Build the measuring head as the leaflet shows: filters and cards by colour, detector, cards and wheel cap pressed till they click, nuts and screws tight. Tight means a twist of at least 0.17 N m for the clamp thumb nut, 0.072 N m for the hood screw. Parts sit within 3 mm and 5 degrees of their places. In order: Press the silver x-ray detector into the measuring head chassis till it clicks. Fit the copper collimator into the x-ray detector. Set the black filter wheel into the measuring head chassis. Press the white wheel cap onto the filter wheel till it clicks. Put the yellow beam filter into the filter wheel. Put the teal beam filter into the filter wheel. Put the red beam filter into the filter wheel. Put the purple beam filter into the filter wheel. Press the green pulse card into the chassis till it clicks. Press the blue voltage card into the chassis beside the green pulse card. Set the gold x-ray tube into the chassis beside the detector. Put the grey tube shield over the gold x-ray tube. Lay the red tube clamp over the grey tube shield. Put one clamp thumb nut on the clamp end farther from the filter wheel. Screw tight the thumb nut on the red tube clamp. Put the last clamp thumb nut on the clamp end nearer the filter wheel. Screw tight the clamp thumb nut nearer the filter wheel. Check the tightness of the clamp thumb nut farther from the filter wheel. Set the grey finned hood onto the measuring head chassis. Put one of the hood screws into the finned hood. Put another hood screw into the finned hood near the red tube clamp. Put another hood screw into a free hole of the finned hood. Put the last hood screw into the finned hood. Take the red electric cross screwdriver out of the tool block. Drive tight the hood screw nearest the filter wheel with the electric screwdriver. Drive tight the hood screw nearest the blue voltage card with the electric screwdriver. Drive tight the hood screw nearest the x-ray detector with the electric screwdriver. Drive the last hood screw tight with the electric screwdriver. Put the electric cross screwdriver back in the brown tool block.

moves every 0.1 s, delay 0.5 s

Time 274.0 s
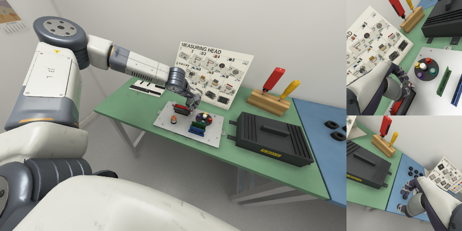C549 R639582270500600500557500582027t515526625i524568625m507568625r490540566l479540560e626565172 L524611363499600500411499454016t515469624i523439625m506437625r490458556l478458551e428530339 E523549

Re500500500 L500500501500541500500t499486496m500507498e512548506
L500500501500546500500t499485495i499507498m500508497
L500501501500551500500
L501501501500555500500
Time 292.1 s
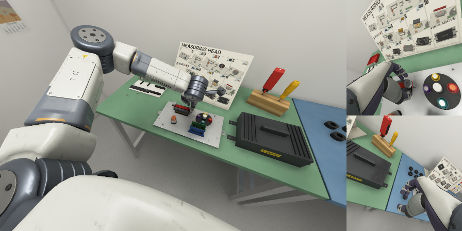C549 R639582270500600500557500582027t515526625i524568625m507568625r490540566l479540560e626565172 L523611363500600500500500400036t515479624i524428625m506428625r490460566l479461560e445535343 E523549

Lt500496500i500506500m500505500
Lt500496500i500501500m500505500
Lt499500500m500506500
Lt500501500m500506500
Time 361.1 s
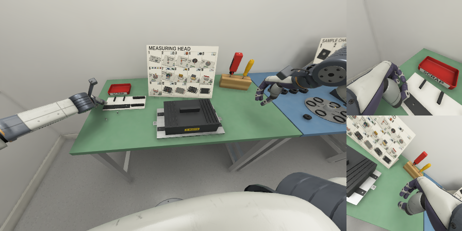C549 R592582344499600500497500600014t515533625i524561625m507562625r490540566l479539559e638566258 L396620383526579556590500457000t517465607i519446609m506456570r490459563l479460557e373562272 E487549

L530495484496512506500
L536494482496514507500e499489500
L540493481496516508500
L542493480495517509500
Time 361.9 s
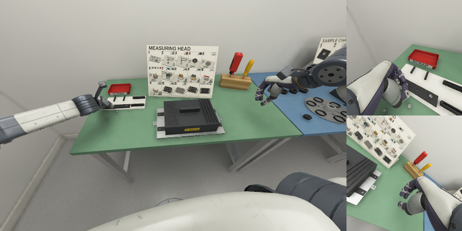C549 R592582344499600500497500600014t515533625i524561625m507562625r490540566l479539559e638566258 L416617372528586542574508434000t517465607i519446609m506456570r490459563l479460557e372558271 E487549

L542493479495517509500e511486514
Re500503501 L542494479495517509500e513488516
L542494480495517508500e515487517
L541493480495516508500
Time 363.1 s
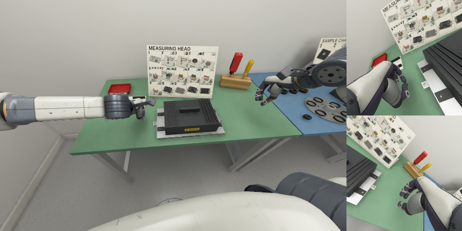C549 R592582344499600500497500600014t515533625i524561625m507562625r490540566l479539559e638566258 L467610346510599507510506401000t517465607i519446609m506456570r490459563l479460557e388543289 E487549

L504522498500502500500
L500513499
hold
hold
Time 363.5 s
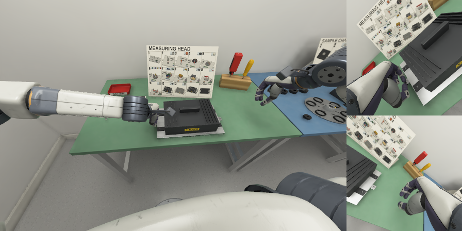C549 R591582344499600500497500600014t515533625i524561625m507562625r490540566l479539559e638566258 L481615338500600500490500400000t517465607i519446609m506456570r490459563l479460557e399542298 E487549

hold
L500502501
L500504502
L501504502
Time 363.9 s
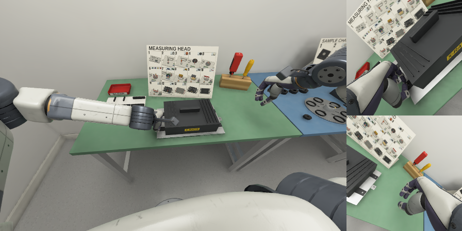C549 R592582344499600500497500600014t515533625i524561625m507562625r490540566l479539559e638566258 L482621338500600500488500401000t517465607i519446609m506456570r490459563l479460557e401546299 E487549

hold
L500500500
hold
hold
hold
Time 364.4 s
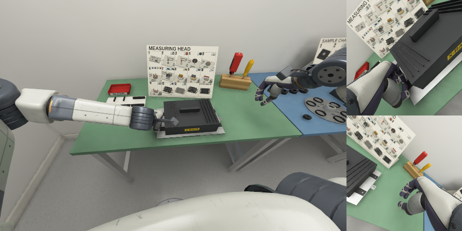C549 R592582344499600500497500600014t515533625i524561625m507562625r490540566l479539559e638566258 L482622338500600500488500401000t517465607i519446609m506456570r490459563l479460557e401547299 E487549

L500500501
hold
L500501500
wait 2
L500500499
L500501499
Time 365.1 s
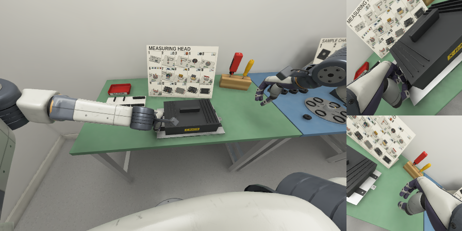C549 R592582344499600500497500600014t515533625i524561625m507562625r490540566l479539559e638566258 L482622338500600500488500401000t517465607i519446609m506456570r490459563l479460557e401547299 E487549

hold
hold
L501500501
hold
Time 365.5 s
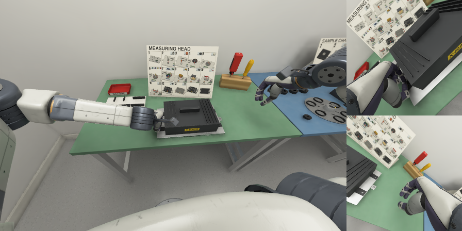C549 R592582344499600500497500600014t515533625i524561625m507562625r490540566l479539559e638566258 L482622338500600500488500401000t517465607i519446609m506456570r490459563l479460557e401547299 E487549

L500501501
L499501500
hold
hold
L500500499
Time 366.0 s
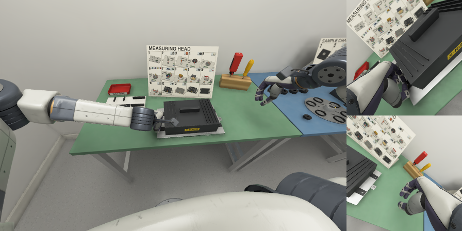C549 R592582344499600500497500600014t515533625i524561625m507562625r490540566l479539559e638566258 L482623338500600500488500401000t517465607i519446609m506456570r490459563l479460557e401547299 E487549

hold
L500501500
L500501501
hold
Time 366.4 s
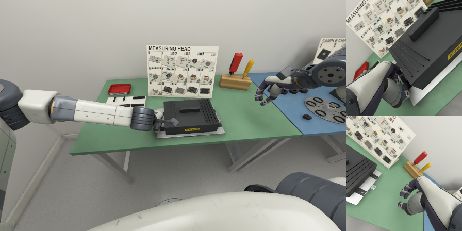C549 R592582344499600500497500600014t515533625i524561625m507562625r490540566l479539559e638566258 L482623338500600500488500401000t517465607i519446609m506456570r490459563l479460557e401547299 E487549

hold
hold
Lt501499499i500501499
Lt500499500i500501500
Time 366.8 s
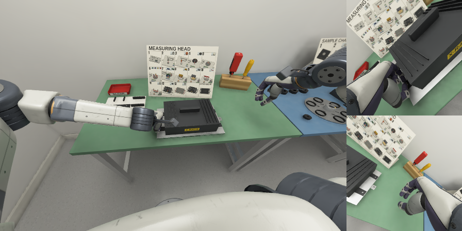C549 R592582344499600500497500600014t515533625i524561625m507562625r490540566l479539559e638566258 L482623338500600500488500401000t517465607i519446609m506456570r490459563l479460557e401547299 E487549

Lt500502500i500498500
Lt500505501i500495500
Lt500507501i499491500m500500501r500500501l500500501
Lt500502500m500500502r500500502
Lt500500499i499496499m500500503l500500501
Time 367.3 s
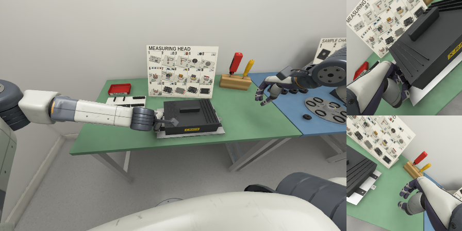C549 R592582344499600500497500600014t515533625i524561625m507562625r490540566l479539559e638566258 L482623338500600500488500401000t518465607i519446609m506456570r490459563l479460557e401547299 E487549

Lr500500502l500500501
Lm500500502
Lr500501501
Ll500501501
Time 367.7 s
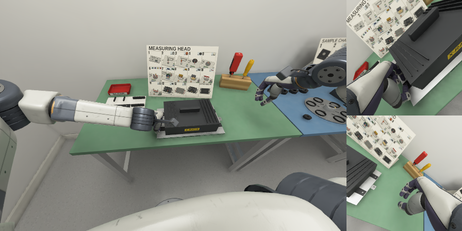C549 R592582344499600500497500600014t515533625i524561625m507562625r490540566l479539559e638566258 L482623338500600500488500401008t517470608i519438609m506456571r490459564l479460558e401547299 E487549

Li500501500
hold
Ll501500500
hold
L500497500
L500491500
L500483500
L500476500e500482497
L500472500
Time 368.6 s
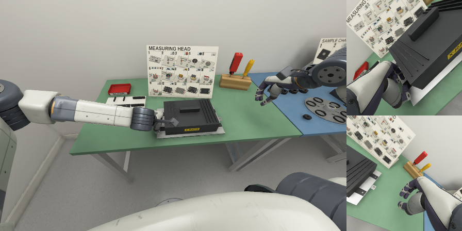C549 R592582344499600500497500600014t515533625i524561625m507562625r490540566l479539559e638566258 L482623338500600500488500401007t517469606i518438608m506457574r490460566l479461559e401547299 E487549

L500470500
L500474500
L500481500
L500488500
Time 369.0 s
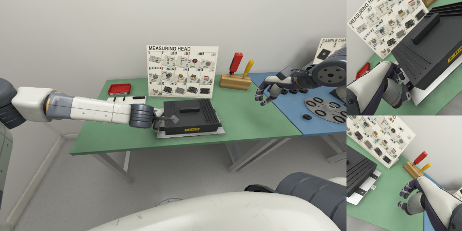C549 R592582344499600500497500600014t515533625i524561625m507562625r490540566l479539559e638566258 L482617338500600500488500401007t517469606i518438608m506457574r490460566l479461559e401543298 E487549

hold
hold
L500500500
hold
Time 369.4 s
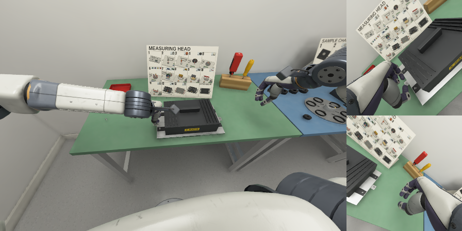C549 R592582344499600500497500600014t515533625i524561625m507562625r490540566l479539559e638566258 L482605338500600500488500401007t517469606i518438608m506457574r490460566l479461559e400537297 E487549

Lt500500501i499498502m500500501
Lt501506508i499490511m499499510
Lt501520517i499476517m498487533
Lt499535515i502465513m497459546
Lt500535507i505470504m500446537
Lt498522500i506486500m502453516
Lt498510499i505493499m503474502
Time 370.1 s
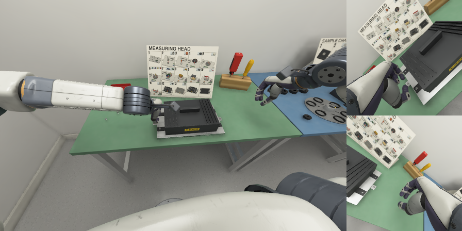C549 R592582344499600500497500600014t515533625i524561625m507562625r490540566l479539559e638566258 L482604338500600500488500401008t517469607i518436609m506457575r490460566l479461559e399536296 E487549

hold
Lm500496500
Lt500492501i500504501m500505500
L496495501t500484501i500513501m500512500
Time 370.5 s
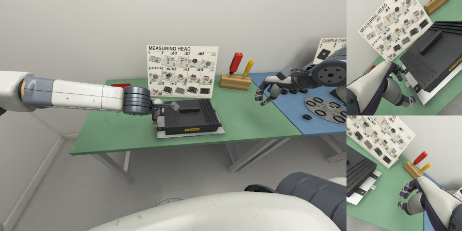C549 R592582344499600500497500600014t515533625i524561625m507562625r490540566l479539559e638566258 L482604338500600500488500401093t517509624i521397625m505405626r490460566l479461559e399536296 E487549

L490491502t500485501m500512500
L478494505500501501500t499488500i500507499m500512500e483495487
L466502507t499488500i500508499m500512500e475500481
L456507509t500487500i500510500m500512500e468505475
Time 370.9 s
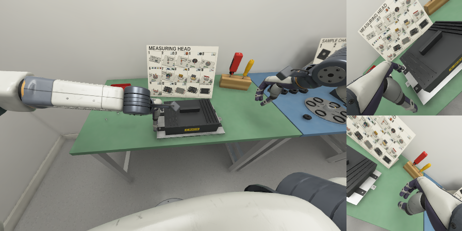C549 R592582344499600500497500600014t515533625i524561625m507562625r490540566l479539559e638566258 L482604338500600500488500401096t515511623i524395625m506394625r490460566l479461559e399536296 E487549

L451508510500501500500t500488500i500511500m500512500e466507471
L450508511t500490500i500512500m500512500
L449508511500501500500t500491500i500512500m500512500
L450508511t500491500i500513500m500512500
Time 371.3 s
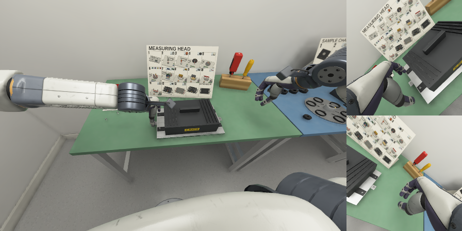C549 R591582344499600500497500600014t515533625i524561625m507562625r490540566l479539559e638567258 L475602340499600500487500401069t515494625i524409626m506410625r490460566l479461559e392535291 E487549

L450508511500501500500t500490500i500513500m500511500e479506472
L450509511t500498499i500502499m500502499e482506474
L450508511500501500500t500498500i500504500m500503500e484506475
L450509510t500498499i500503499m500502499e487507478
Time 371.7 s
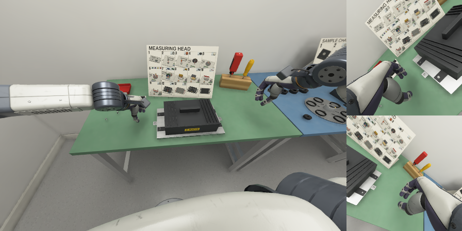C549 R592582344499600500497500600014t515533625i524561625m507562625r490540566l479539559e638566258 L455606344500600500486500401039t515479625i524424626m506426625r490460566l479461559e379538278 E487549

L450508511500501500500i500504500m500503500r500499498l500500499e489505480
L454508510t500499500i500501500m500501500r499500500l500500501
L459507509t500499500r500500499l500500499
L472511506t500501500r500500501l500500501
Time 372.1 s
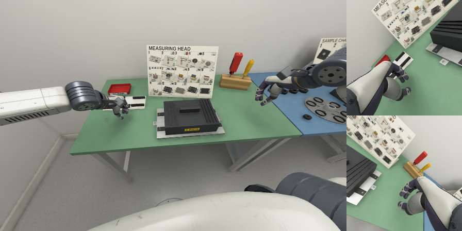C549 R592582344499600500497500600014t515533625i524561625m507562625r490540566l479539559e638566258 L433609349500600500485500401020t515471624i524435625m506436625r490460566l479461559e370542267 E487549

L486513503t500499500i500502500m500501500r500500499l500500499
L495510501i500501500r500500501l500500501
Lt500498500r500500499l500500499
Lr500500501l500500501
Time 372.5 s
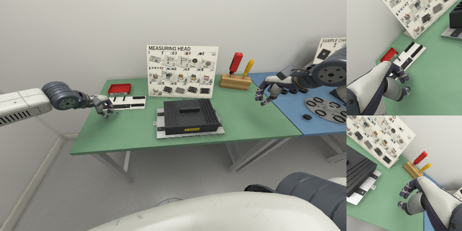C549 R592582344499600500497500600014t515533625i524561625m507562625r490540566l479539559e638566258 L410613353500600500483500401016t515469624i524438625m506438625r490460565l479461559e367544260 E487549

L500500500500501500500i500501500m500501500r500500499l501500500
Li499500500m500500501r500500501
Li500499500
L500501500i500499500m500499500
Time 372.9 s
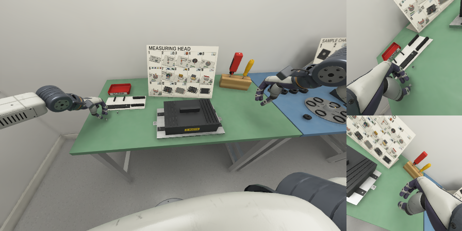C549 R592582344499600500497500600014t515533625i524561625m507562625r490540566l479539559e638566258 L406617354500600500483500401014t515468624i524439625m506439625r490460565l479461559e366546259 E487549

L500507501
L500515502501499500500
L500517501
L500514500
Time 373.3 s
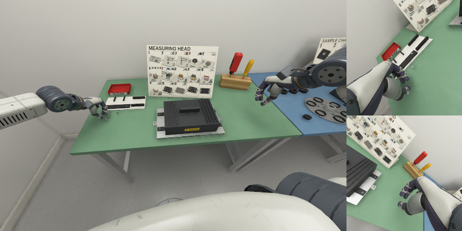C549 R592582344499600500497500600014t515533625i524561625m507562625r490540566l479539559e638566258 L406617354500600500483500402013t515467624i523439625m506439626r490460565l479461559e366546259 E487549

L500511500
L500509500
L500505500
hold
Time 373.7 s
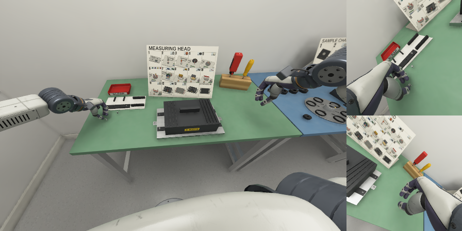C549 R592582344499600500497500600014t515533625i524561625m507562625r490540566l479539559e638566258 L406622355500600500483500401013t515467624i524439625m506439625r490460566l479461559e367548260 E487549

L500501500t500500501
hold
hold
L500499500t500501500
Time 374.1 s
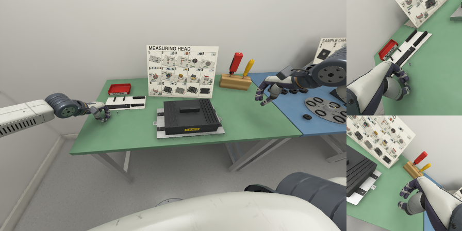C549 R592582344499600500497500600014t515533625i524561625m507562625r490540566l479539559e638566258 L406625355500600501483501401013t515467624i524439625m506439625r490460566l479461559e367550261 E487549

L500498500t500495500i500505500m500505500
L500497500t500494500
L500498500i500505500m500505500
Lt500494500i500505500m500505500
Lt500495500i500505500m500505500
Lt500497499i500502499m500501499
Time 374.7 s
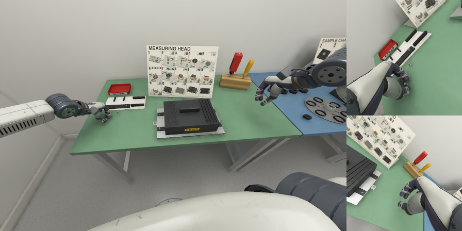C549 R592582344499600500497500600014t515533625i524561625m507562625r490540566l479539559e638566258 L406625355500600500483500401009t515465625i524441626m506441625r490460566l479461559e367550261 E487549

L500500500t500495498m500501499r500500499l500500499
L500496500r500500498l500500498
L500491500e500493499
L500486500t501497499i499502499r500499498
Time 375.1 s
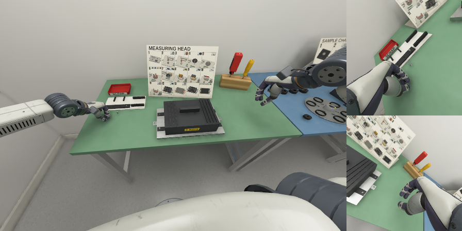C549 R592582344499600500497500600014t515533625i524561625m507562625r490540566l479539559e638566258 L406624355500600501483501401001t515461626i524445626m507445626r490460566l479461559e367549261 E487549

L500484500
L500489500
hold
L500500500
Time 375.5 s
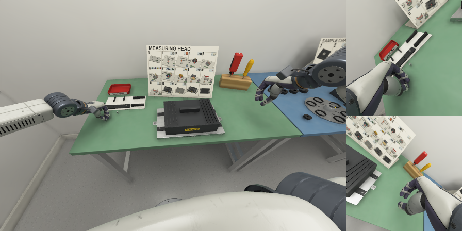C549 R592582344499600500497500600014t515533625i524561625m507562625r490540566l479539559e638566258 L406623355500600501484501401000t515460625i524444625m507445626r490460564l479461558e367548260 E487549

hold
L501499500
L508498501
L517497502
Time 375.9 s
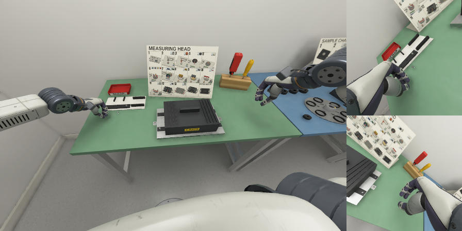C549 R592582344499600500497500600014t515533625i524561625m507562625r490540566l479539559e638566258 L406618355500600501483501401001t515460625i524444625m507445626r490459563l479461557e366547260 E487549

L529495503
L539492503500499500500e511492520
L547490504
L552489504500499500500
L554489505
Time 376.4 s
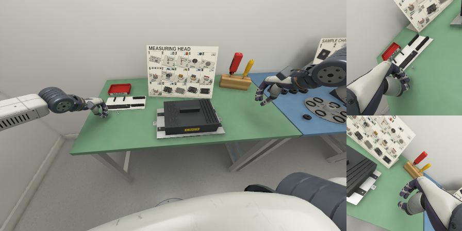C549 R592582344499600500497500600014t515533625i524561625m507562625r490540566l479539559e638566258 L409618355500600501483501401001t515460625i524444625m507445626r490459563l479461557e367546261 E487549

L553489505500499500500e524490531
L553488505
L553488504500499500500
L553489504
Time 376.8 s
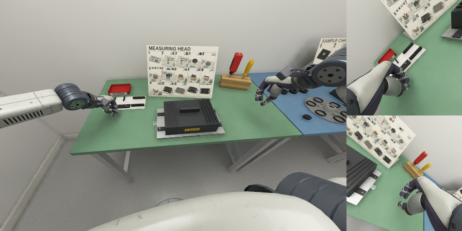C549 R592582344499600500497500600014t515533625i524561625m507562625r490540566l479539559e638566258 L426614357500600501484501401001t515460625i524444625m507445626r490459563l479461557e373544271 E487549

L553490505500499500500e536492530
L553494505e539492529
L550501504500499500500e538497526
L537514503
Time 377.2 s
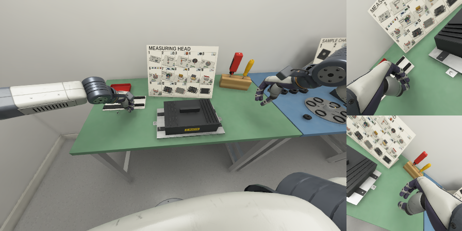C549 R592582344500600500497500600014t515533625i524561625m507562625r490540566l479539559e638566258 L449609359500600501486501401001t515460625i524444625m507445626r490459563l479461557e384540285 E487549

L523526502
L510529501
L502524500500500499500
L500514499
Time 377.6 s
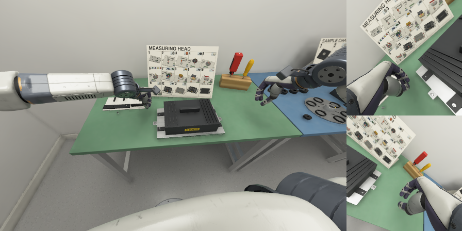C549 R591582344499600500497500600014t515533625i524561625m507562625r490540566l479539559e638566258 L474606361500600500488500401001t515460625i524444625m507445626r490459563l479461557e400538297 E487549

hold
L500500500
hold
hold
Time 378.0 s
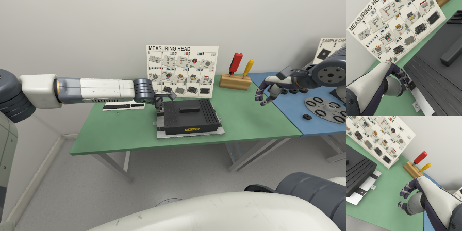C549 R592582344499600500497500600014t515533625i524561625m507562625r490540566l479539559e638566258 L481616362500600500488500401001t515460625i524444625m507445626r490459563l479461557e406545301 E487549

L500500500
L500501500
L500504501
L500505502500500501500
hold
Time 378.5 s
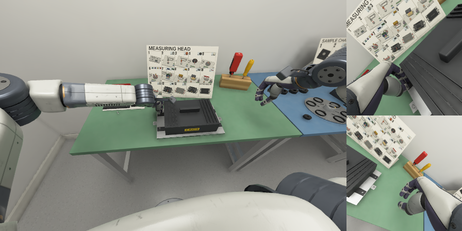C549 R592582344499600500497500600014t515533625i524561625m507562625r490540566l479539559e638566258 L481618361500600500488500401001t515460625i524444625m507445626r490459563l479461557e405546302 E487549

L500501501t499497499i500501500m500502499r500500499l500500499
L499501500
L499501499
hold
L501500499
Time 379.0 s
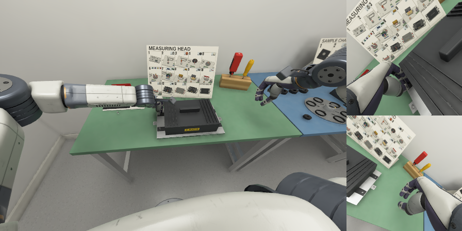C549 R592582344499600500497500600014t515533625i524561625m507562625r490540566l479539559e638566258 L481620362500600500488500401001t515460625i524444625m507445626r490459563l479461557e406546302 E487549

Lt500497499i499503499
L502500500
L501501501
hold
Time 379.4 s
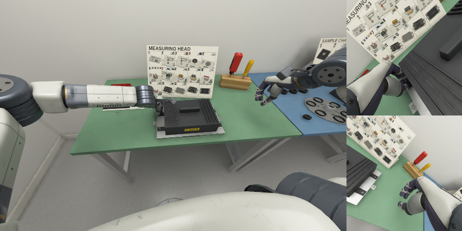C549 R592582344499600500497500600014t515533625i524561625m507562625r490540566l479539559e638566258 L480620362500600500488500401000t515460625i524444626m507445625r490459562l479461556e406547302 E487549

L499501501
hold
L498501500
hold
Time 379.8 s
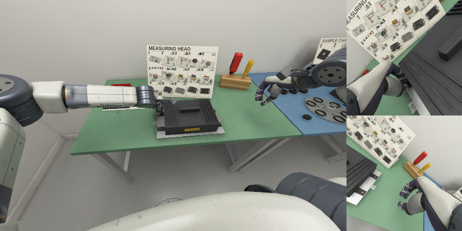C549 R592582344499600500497500600014t515533625i524561625m507562625r490540566l479539559e638566258 L481620362500600500488500401000t515460625i524444625m507445625r490459562l479461556e406547302 E487549

L500501499
hold
hold
L501500500
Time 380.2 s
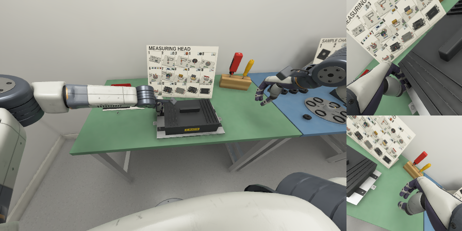C549 R592582344499600500497500600014t515533625i524561625m507562625r490540566l479539559e638566258 L481620362500600500488500401000t515461625i524445625m507446625r490459562l479461556e406547302 E487549

hold
L500501501
Lt501496499e501496500
hold
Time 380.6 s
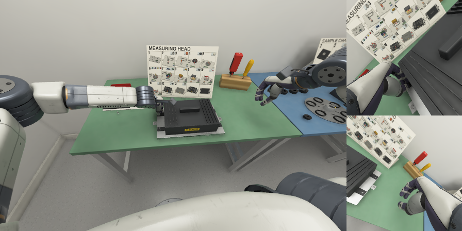C549 R592582344499600500497500600014t515533625i524561625m507562625r490540566l479539559e638566258 L480621362500600500488500401000t515461625i524445625m507446625r490459562l479461556e406547302 E487549

hold
hold
L500497500
L500495500
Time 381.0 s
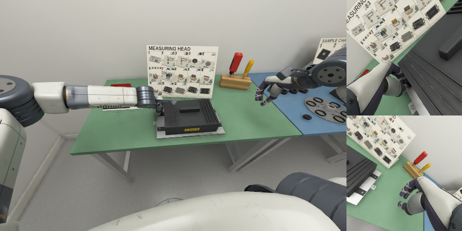C549 R592582344499600500497500600014t515533625i524561625m507562625r490540566l479539559e638566258 L480621362500600500488500401000t515460625i524445625m507446625r490459562l479461556e406546302 E487549

L500495500
L500496500
L500497500
hold
